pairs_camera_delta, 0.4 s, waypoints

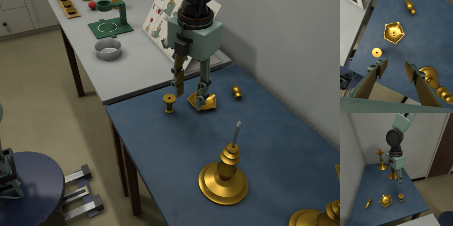R 60 -56 884, -1 72 70, 76 46 -46, 68. Camera 730, 2 -71 -70

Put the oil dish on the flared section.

position x=-60 y=-33 z=+79 rotation rx=+0.6 ry=-0.5 rz=+0.5
